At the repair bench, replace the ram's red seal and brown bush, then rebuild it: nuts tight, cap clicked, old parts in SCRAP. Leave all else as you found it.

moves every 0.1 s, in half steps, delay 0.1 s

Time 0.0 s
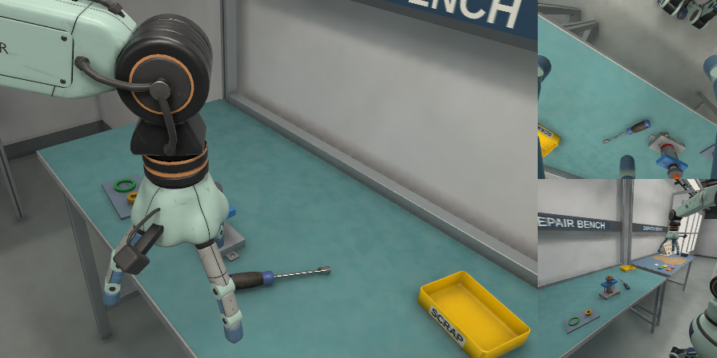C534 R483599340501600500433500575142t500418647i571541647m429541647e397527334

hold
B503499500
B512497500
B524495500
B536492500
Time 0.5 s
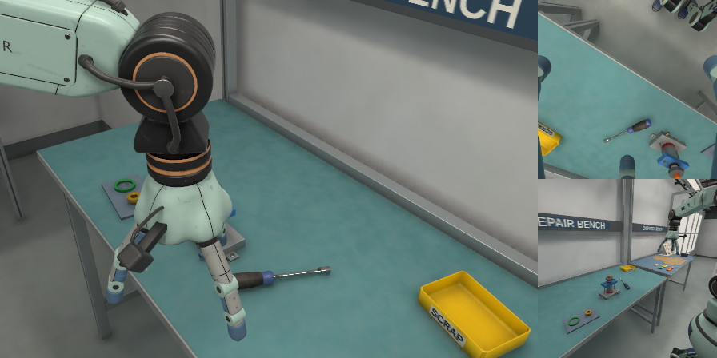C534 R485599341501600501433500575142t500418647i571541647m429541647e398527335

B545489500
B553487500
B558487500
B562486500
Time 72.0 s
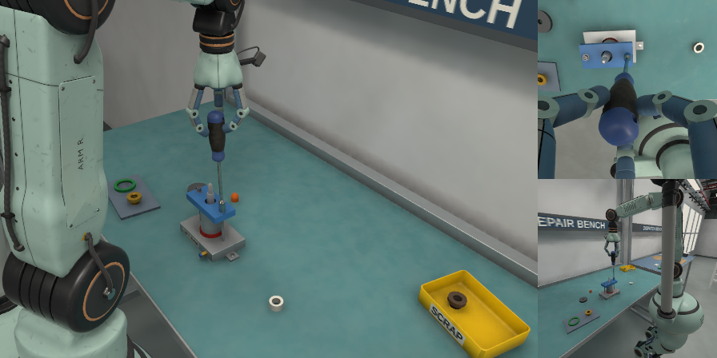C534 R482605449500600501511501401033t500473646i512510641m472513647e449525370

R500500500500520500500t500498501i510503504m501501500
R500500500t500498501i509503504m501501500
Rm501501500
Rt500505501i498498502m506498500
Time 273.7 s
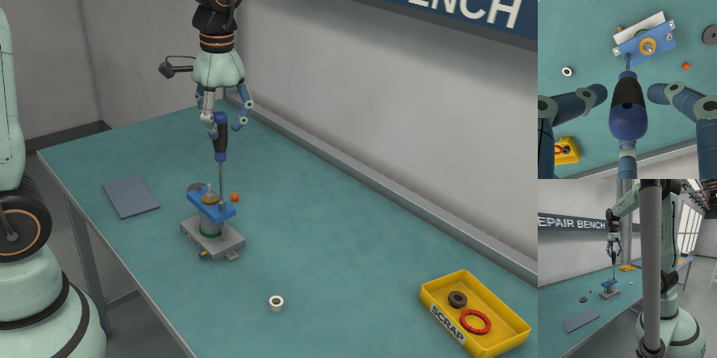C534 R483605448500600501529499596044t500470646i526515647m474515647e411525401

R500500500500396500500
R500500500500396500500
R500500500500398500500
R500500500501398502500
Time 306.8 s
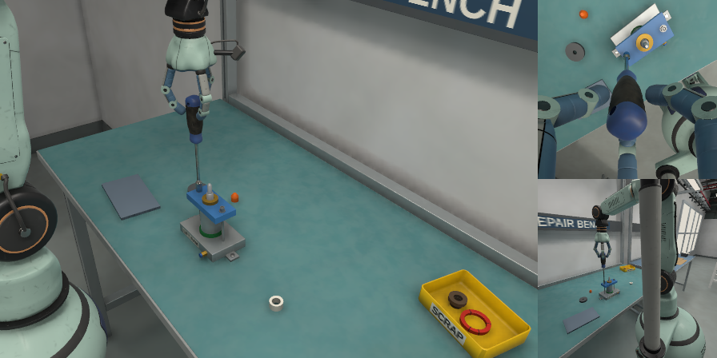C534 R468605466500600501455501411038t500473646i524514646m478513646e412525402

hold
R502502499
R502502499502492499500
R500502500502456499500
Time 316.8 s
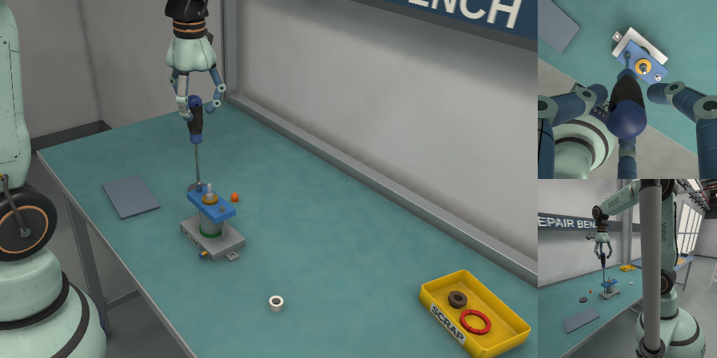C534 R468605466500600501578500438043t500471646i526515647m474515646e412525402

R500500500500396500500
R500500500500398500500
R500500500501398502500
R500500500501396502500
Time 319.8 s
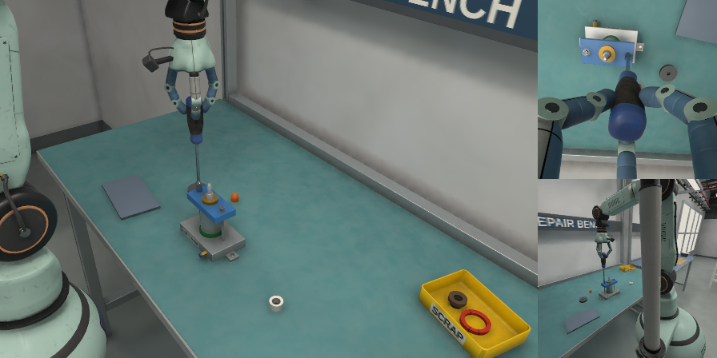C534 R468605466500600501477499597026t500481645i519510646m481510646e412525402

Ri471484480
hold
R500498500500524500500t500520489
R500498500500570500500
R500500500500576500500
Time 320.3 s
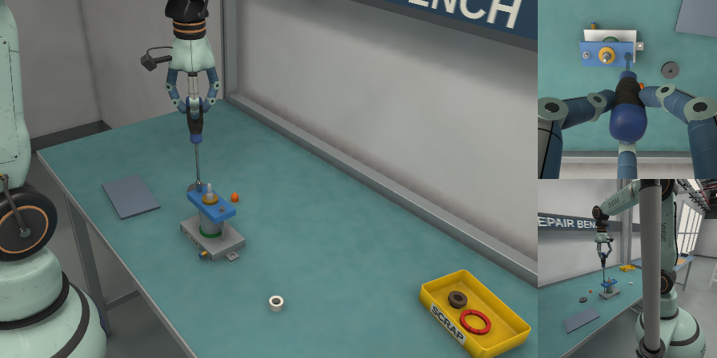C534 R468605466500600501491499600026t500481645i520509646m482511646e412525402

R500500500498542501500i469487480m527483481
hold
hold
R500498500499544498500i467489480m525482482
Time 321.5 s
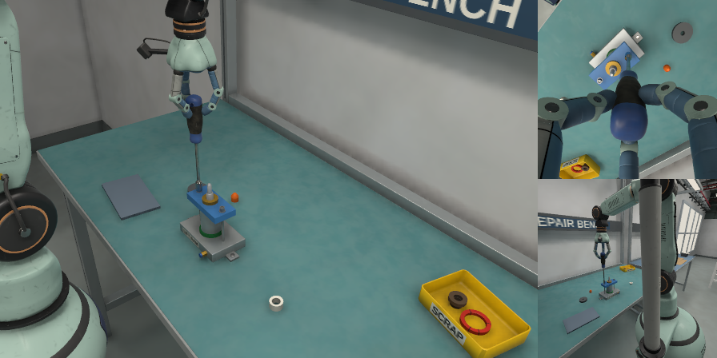C534 R468605466500600500555500583026t500481645i521508646m484512645e412525402

R500498500500568500500
R500498500499574498500
R500498500499540498500
R500498500500512500500t501520489i465492479m524479481
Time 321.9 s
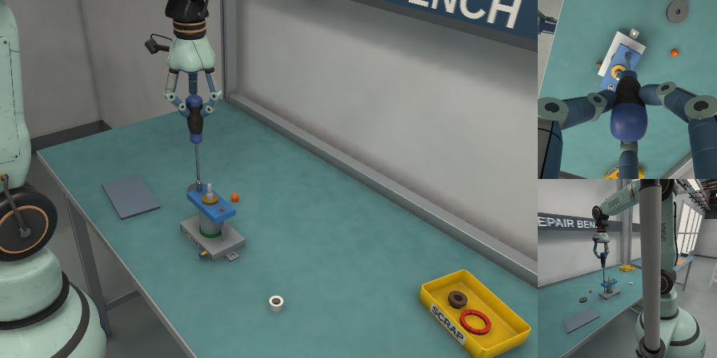C534 R468605466500600501583500556026t500481645i521508646m483512645e412525402

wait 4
Rt501520489i464493479
hold
hold
R502496499500534500500
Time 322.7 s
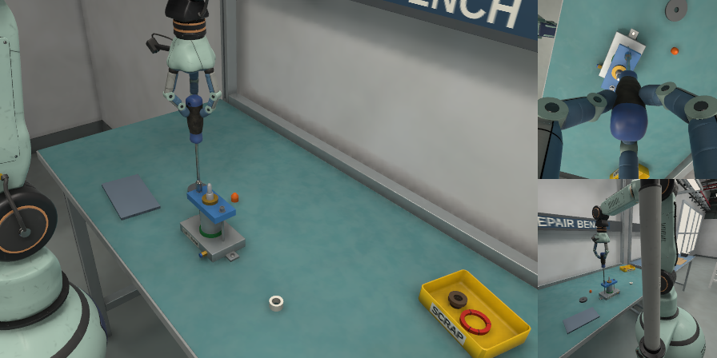C534 R468605466500600501583500556026t500481645i521509646m483512645e412525402

R502496499500560500500t501520489i464494479m523478481
R500498500499544498500
R499496498499518498500
hold
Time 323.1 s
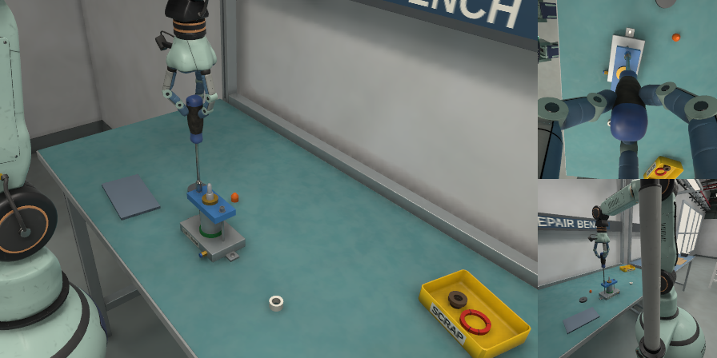C534 R468605466500600501595500531026t500481645i521509646m483512645e412525402

hold
R502498499500534500500t501520489i463495478m523477481
R500498500500560500500t501520489
R500496500500544500500t501520489
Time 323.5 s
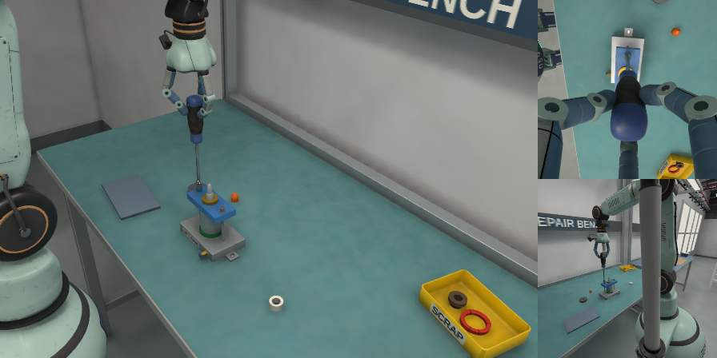C534 R468605466500600501599500515026t500481645i521509646m483512645e412525402

R502496499500518500500t501520489
Rt501520489i462496478m522476481
Rt501520489
R500498500500508500500t502520489
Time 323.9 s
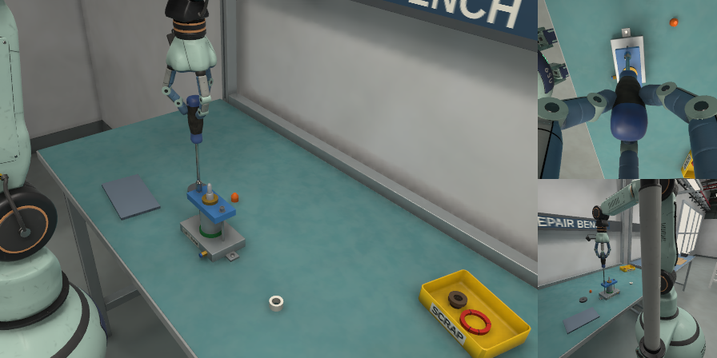C534 R468605466500600501600500503026t500481645i521509646m483512645e412525402

R500498500500534500500t502520489
R500496500498556501500t502520489
R502496499497544499500t502520489i462496478m522476481
R502498499499520498500t502520489
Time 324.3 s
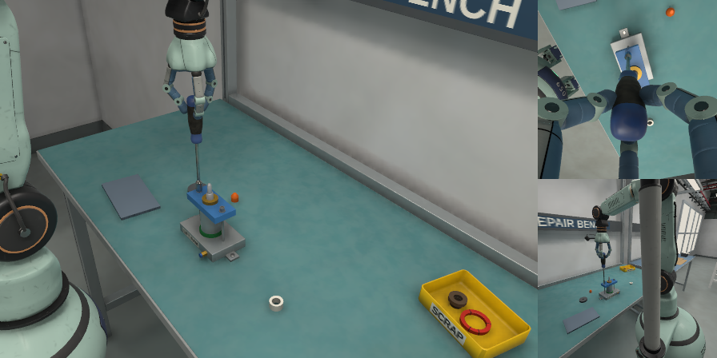C534 R468605466500600500598501479026t500481645i521509646m484512645e412525402

Rt502520489i461496477m521475481
Rt502520489m521474481
R502496499500508500500t502520489
R502496499500534500500t502520489i460496477
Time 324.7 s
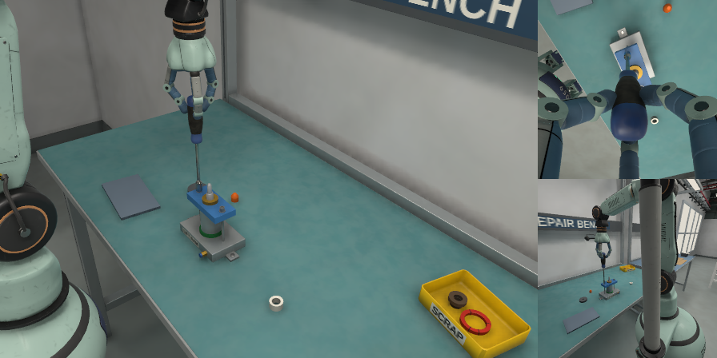C534 R468605466500600501597500475026t500481645i521509646m484512645e412525402

R502498499500558500500t502520489i460497477m520474481
R500498500500546500500t502522488i472487481m517476483
Rt500518491i493478492m518492488
Rt500515493i502483500m516498492
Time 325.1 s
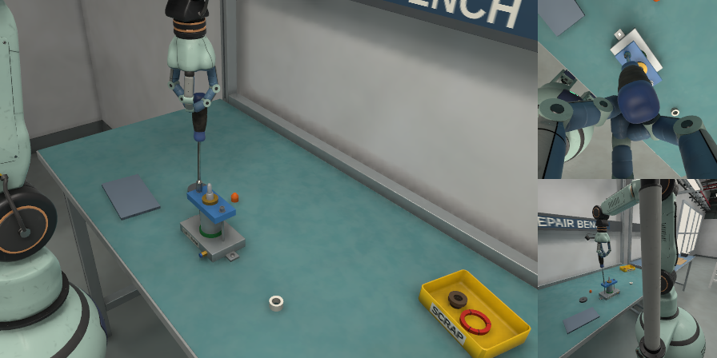C534 R468605466500600501586501449007t500489641i490512632m494496637e412525402

Rt500494505i524498514m491512509
Rt500492503i517500510m492508507
Rt500487503i519503508m486511507
Rt500478502i526509505m480515504
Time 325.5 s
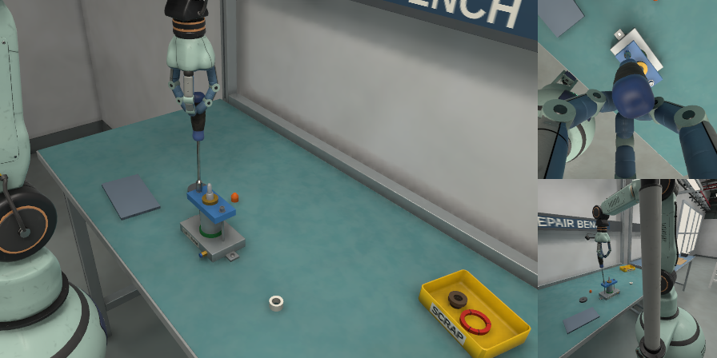C534 R468605466500600501586500449011t500483645i506509643m488504645e412525402

Rt500475501i529513503m475517502
Rt500480500i528512501m479514500
Rt500489499i516507499
hold
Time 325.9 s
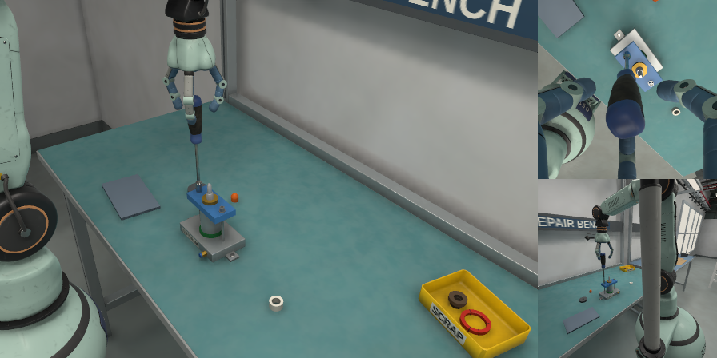C534 R468605466500600501586500449064t500459647i533521647m466520647e412525402

Rt500498500i502500500
hold
hold
hold
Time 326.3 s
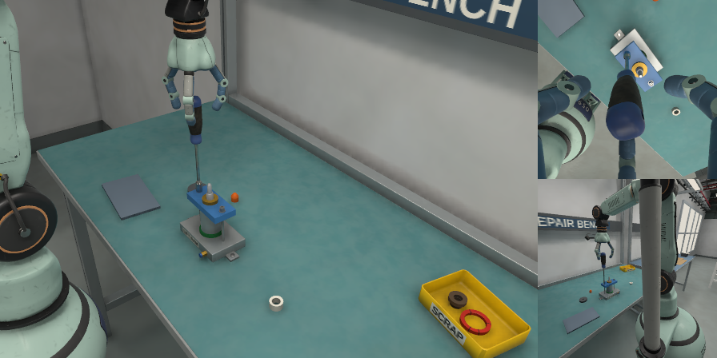C534 R468605466500600501586500449077t500454647i540523647m460523647e412525402

hold
R501502502
hold
hold
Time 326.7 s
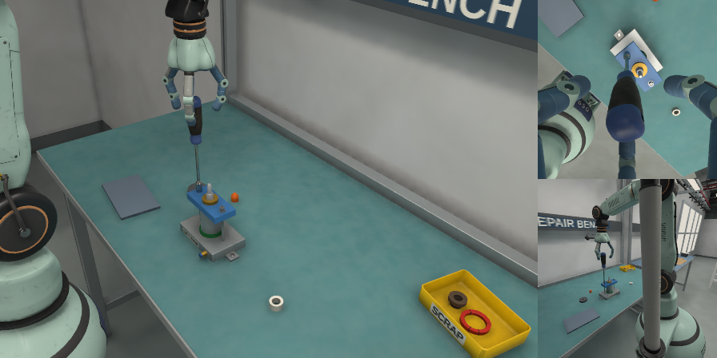C534 R468605466500600501586500449077t500454647i540523647m460523647e412525402

hold
hold
hold
hold
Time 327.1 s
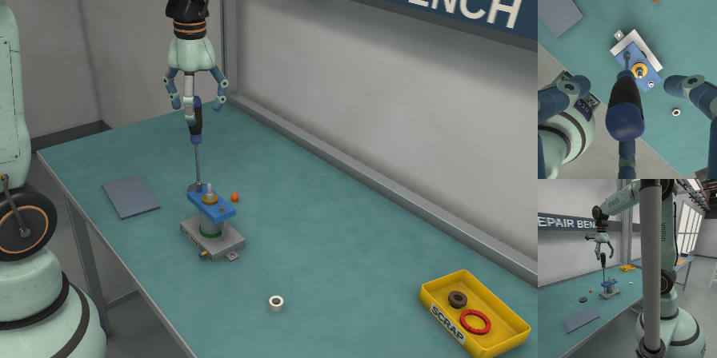C534 R468605466500600501586500449077t500454647i540523647m460523647e412525402

R500502500
hold
hold
hold
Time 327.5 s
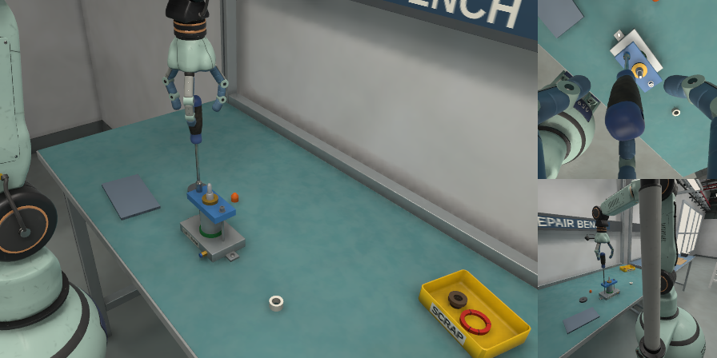C534 R468605467500600501586500449077t500454647i540523647m460523647e412525402

hold
hold
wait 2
R498500501499458498500t500505500i496497500m504498500
R498500501500416500500
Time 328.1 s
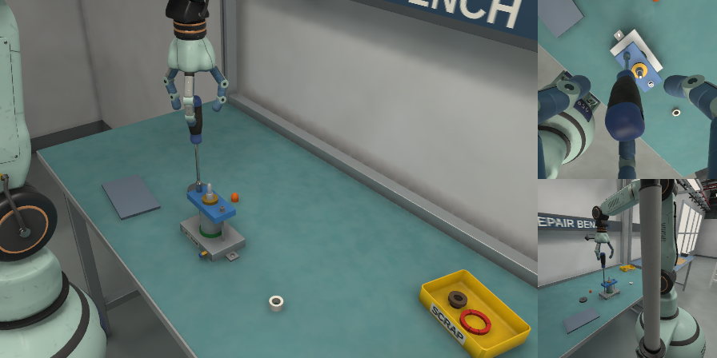C534 R468605467500600501586500449077t500454647i540523647m460523647e412525402

R500500500500402500500t500505500i495497500m504498500
R502500499500402500500t500503499i496498499m504498499
R500500500500402500500t500510498i487493497m513493497
R500500500498400501500t500504499i495497499m505497499
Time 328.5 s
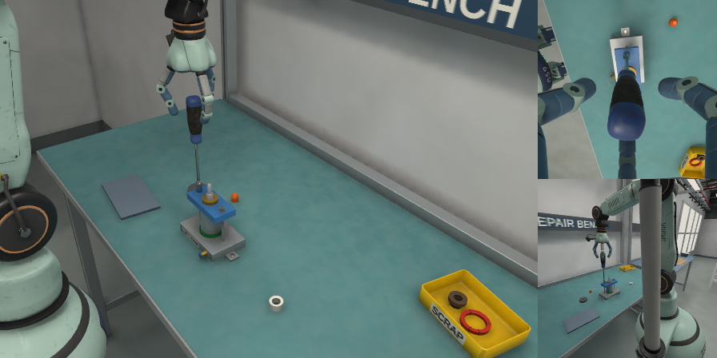C534 R468605467501600501600499504067t500459647i536520647m463521647e412525402

R500500500498400501500t500498501i503502501m498501501
R500500500500400500500
R500500500500400500500i505503501
R500500500500400500500
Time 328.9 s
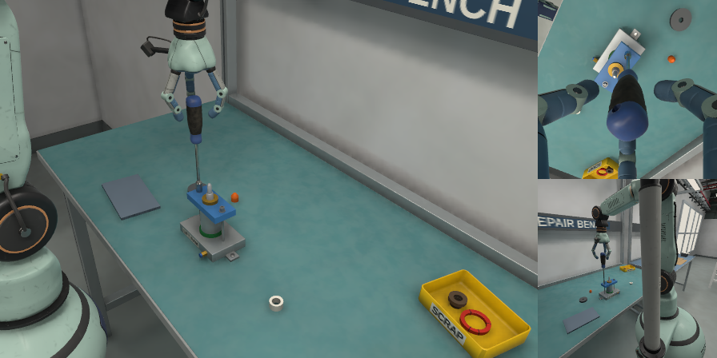C534 R468605467501600501563499577061t500461646i533519647m467519646e412525402

R500500500498400501500
R500500500498400501500
R500500500500400500500
R500500500501408502500
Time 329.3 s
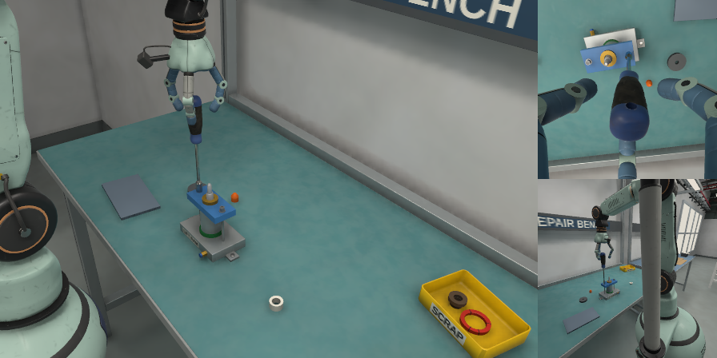C534 R468605466501600500493500600064t500460647i535520647m466520647e412525402

R500500500500442500500
R500500500500478500500
hold
hold
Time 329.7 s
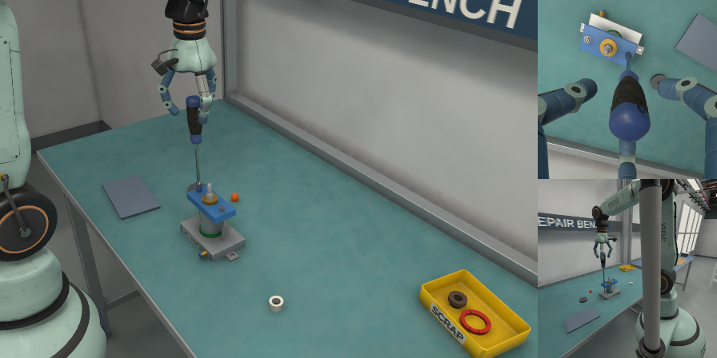C534 R468605467500600501451500587064t500460647i535520647m466520647e412525402

Rt500506500i495497500m505497500
Rt500512500i489494500m510494500
Rt500512500i489494500m510494500
Rt500513500i489494500m510494500
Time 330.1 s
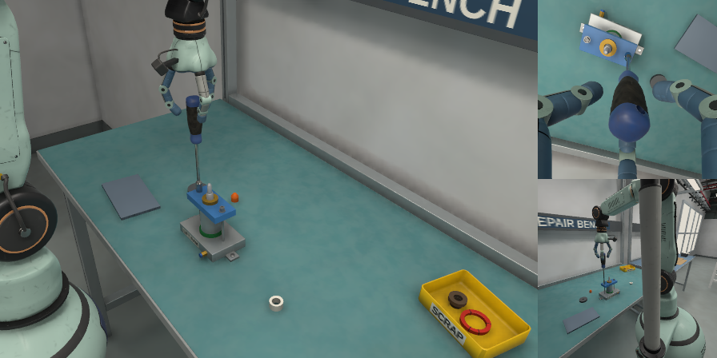C534 R468605466500600501451500587049t500468647i528516647m472516647e412525402

Rt500512500i489494500m511494500
Rt500501499i498498499m503498499
Rt500507497i490494496m510494496
Rt500516492i479488488m520489489
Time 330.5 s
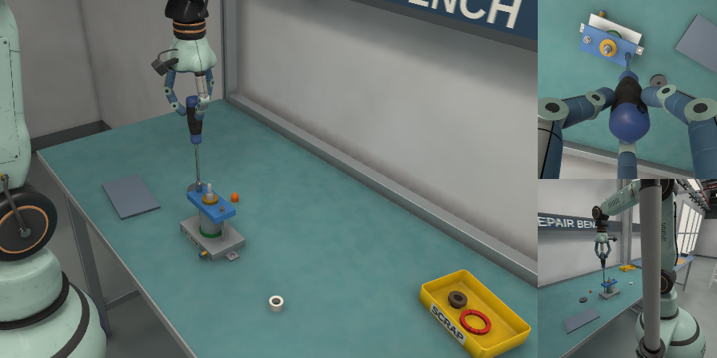C534 R468605466500600501451500587031t500477647i520511647m480512647e412525402

Rt500525487i470483479m530483480
Ri470483479
Rm529484480
hold
hold
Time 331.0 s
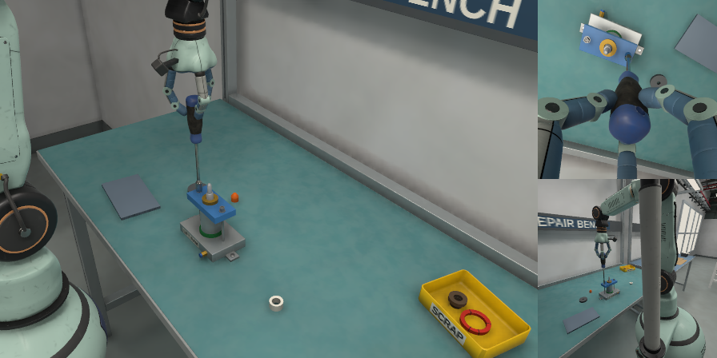C534 R468605466500600501451500587025t500481645i518510646m482510645e412525402

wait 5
R500498500
Ri469485479
R500498500500508500500
R500500500500546500500
R500500500500580500500
R500500500500560500500
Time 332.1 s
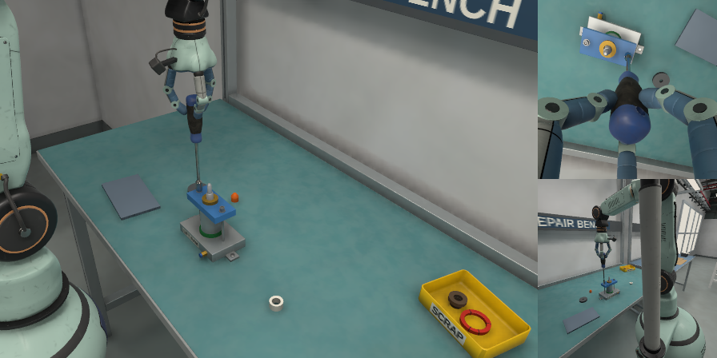C534 R468605466500600501457499590025t500481645i518510646m482510645e412525402

R500500500500524500500i467488480m526482482
Ri464491480m522480483
hold
R500500500500508500500i463492479m521479483
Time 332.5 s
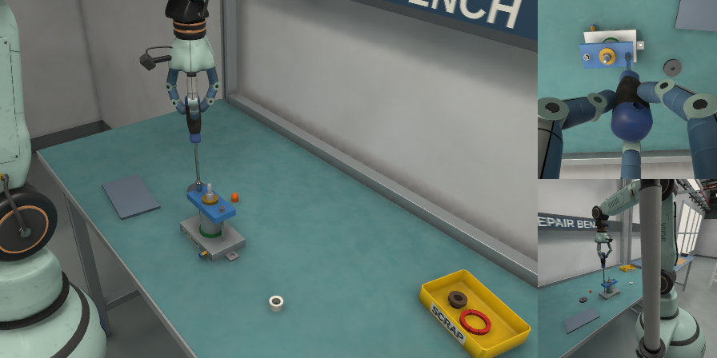C534 R468605466500600501490499599025t500481645i523506646m487513645e412525402

R500500500499546498500
R500500500499580498500i462494479m520478483
R498500501500562500500t501521489i460496478m518476483
Rt501519490i457500478m514474484
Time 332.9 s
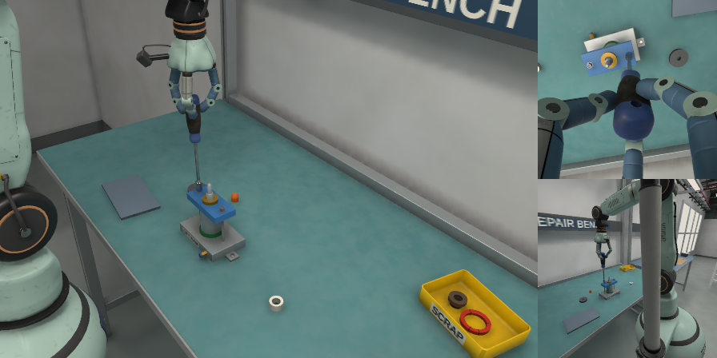C534 R468605466500600500519500598025t500483644i526502646m491515644e412525402

R498498501502508499500t501519490i455502477m512472484
Rt501518490i454503477m512471484
Rt502519490i453504476m512470483
Rt501514493i460497480m511477488
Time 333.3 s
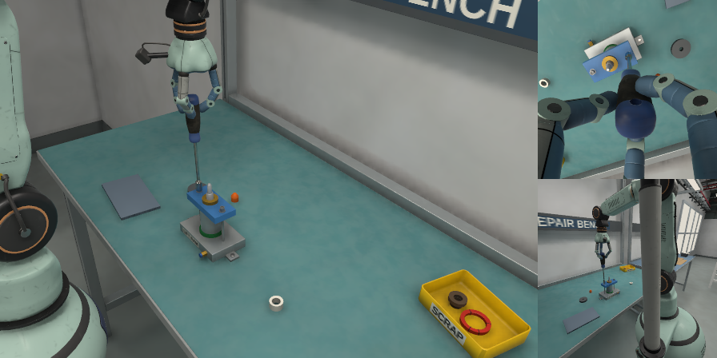C534 R468605466500600501529499596025t500483644i527501646m492515643e412525402

Rt500505498i486500496m504494497
Rt500499500i501500500m499501500
Rt500497500i502502500m497502500
Rt500495500i502503500m495502500
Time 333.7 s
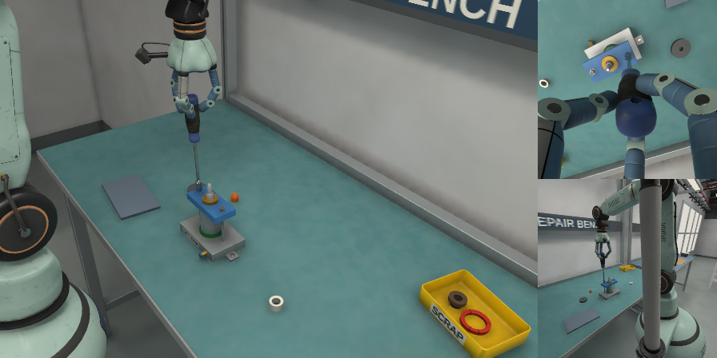C534 R468605466500600501529499596027t500483645i529501646m492516643e412525402

Rt500481501i511511500m479508502
Rt500472501i515521500m470508502
Rt500479501i509517500m476505502
Ri502511500
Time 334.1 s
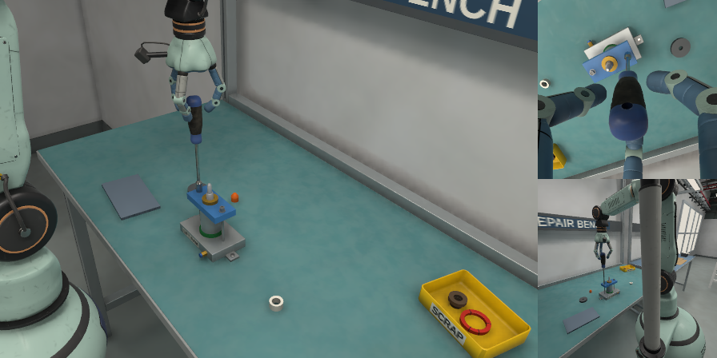C534 R468605466500600501530499595058t500464646i538511647m474522646e412525402

hold
Rm498500500
hold
hold
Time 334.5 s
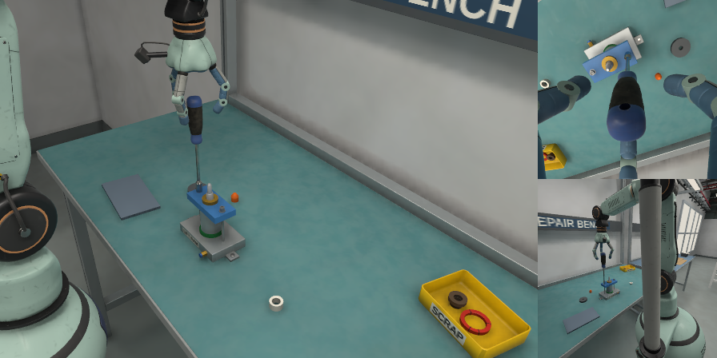C534 R468605466500600501531499595076t500454646i540522646m461524646e412525402

hold
Ri500501500
hold
R499500503
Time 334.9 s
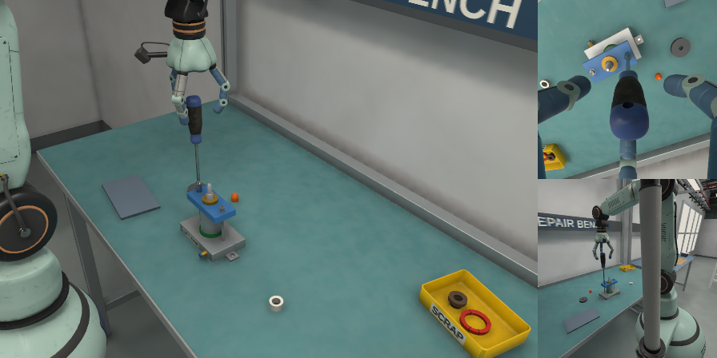C534 R468605466500600501531499595076t500454646i540523646m461524646e412525402

hold
hold
hold
R500500500499454498500t500505500i496498500m504497500
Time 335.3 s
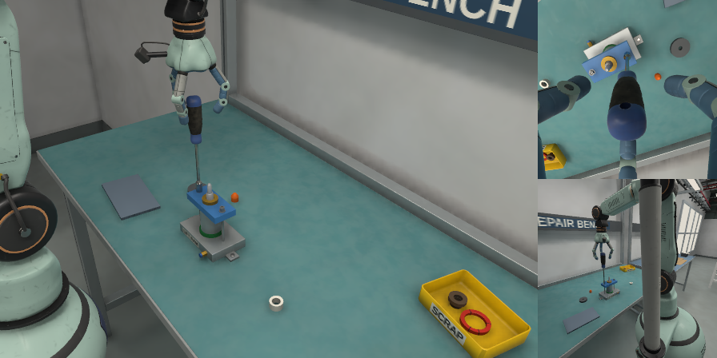C534 R468605467500600501531499595076t500454646i540523646m461524646e412525402

R500500500499408498500
R500500500498392501500t500505500i496497500
R500500500498390501500i496498500m503498500
R500500500500388500500t500510498i487492497m513492497
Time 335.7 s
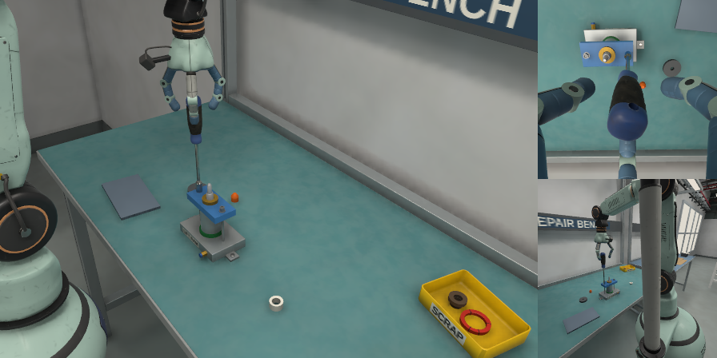C534 R468605467501600500478500597068t500459646i537521646m464521646e412525402

R500500500500390500500t500504499i495497499m505497499
R499500498498390501500t500498501i502501501m498501501
R500500500498390501500
R500500500500390500500
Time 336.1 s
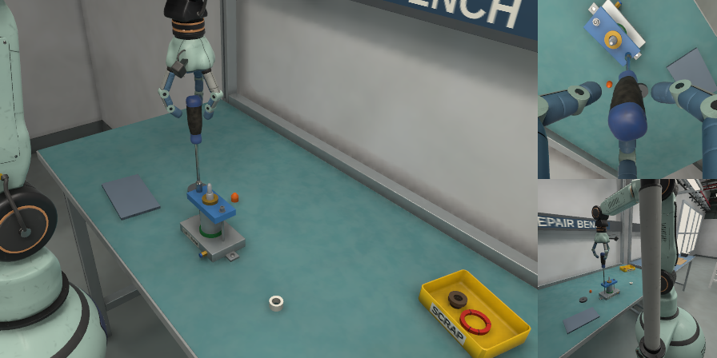C534 R468605467501600500413501549055t500463646i530517646m470517645e412525402

R500500500500388500500t500499500
R500500500500390500500
R500500500498396501500
R500500500498436501500
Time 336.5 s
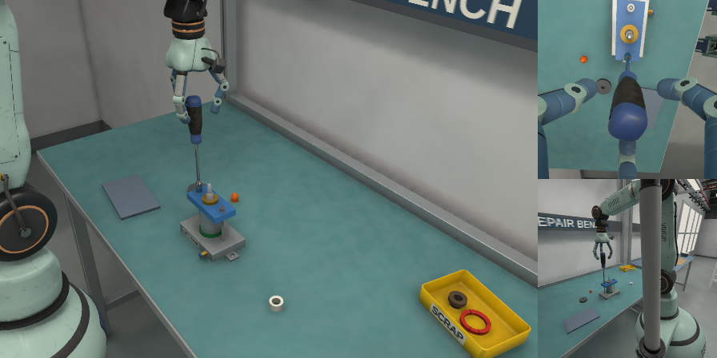C534 R468605467501600501405501469064t500460647i534520647m466520647e412525402

R500500500500476500500
hold
hold
Rt500506500i494497500m505497500
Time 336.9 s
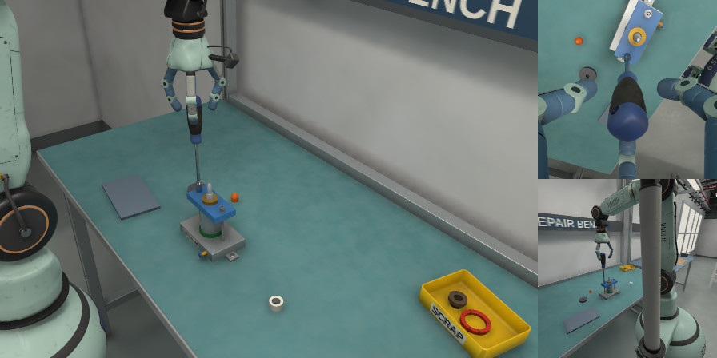C534 R468605467501600500418501443064t500460647i534520647m466520647e412525402

Rt500512500i489494500m510494500
Rt500512500i489494500m510494500
Rt500512500i489493500m511494500
Rt500512500i489493500m511494500
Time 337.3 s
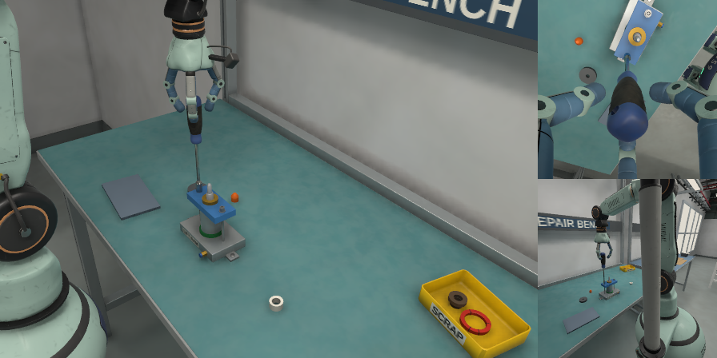C534 R468605467501600500418501443045t500470647i526515647m474515647e412525402

Rt500503499i496497498m504498499
Rt500510496i486492493m513492494
Rt500518490i475487484m524486485
Rt500525487i469483479m530483479
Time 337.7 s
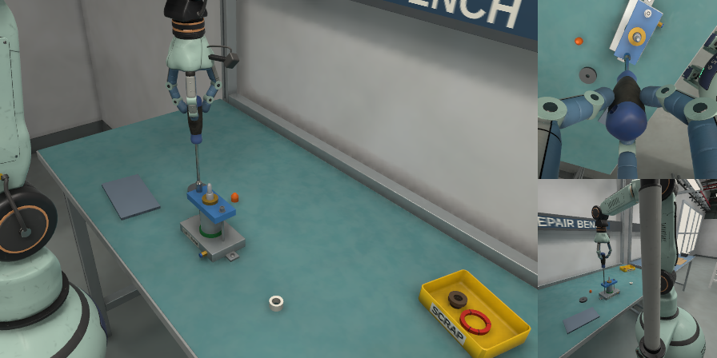C534 R468605467501600500418501443030t500477647i520511647m480512647e412525402

Ri471484480
Rt500523488
R500498500
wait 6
R500498500500508500500
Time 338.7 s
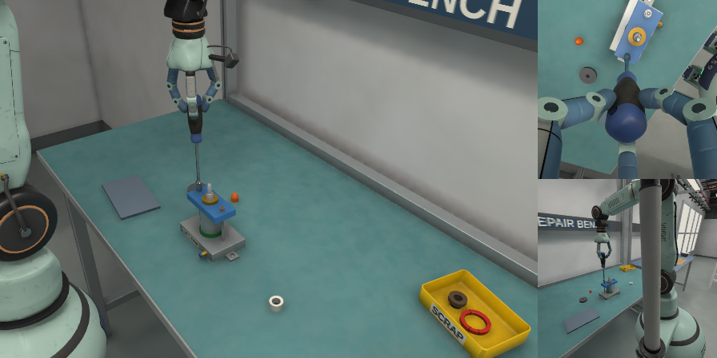C534 R468605467501600500418501443026t500480645i518510646m481511646e412525402

R500498500500546500500
R500500500500580500500
R500500500500562500500
R500498500500524500500i466491480m523479482
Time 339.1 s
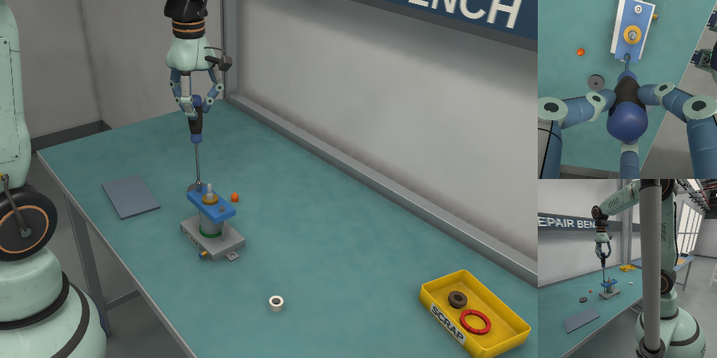C534 R468605467501600500404501471026t500480645i522506646m485514645e412525402

Ri463494480m519477483
Rm519476483
Ri462495480m519475483
hold
Ri461496479m518474482
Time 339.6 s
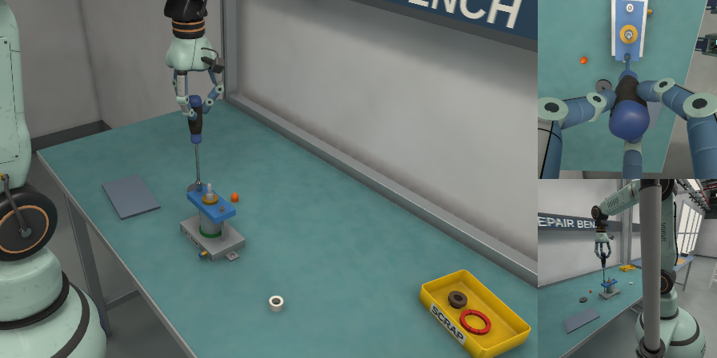C534 R468605467501600500402501480026t500481645i523505646m487515645e412525402

hold
Rt501522488i461497479m518472482
hold
Rt501522488i460498478m518471481
hold
R499498498500522500500t501522488i459499478m518470481
R499498498502550499500t501522488m517470481
R502498499502554499500t501522488i459500477m517469480
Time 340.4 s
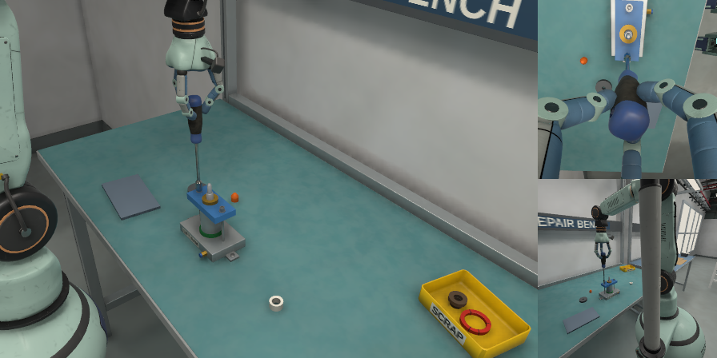C534 R468605467501600500401501485026t500480645i523505646m486514645e412525402

R502498499500532500500t502522488i458501477
Rt502522488m517468480
Rt502521488i457502477m516467480
Rt502521488
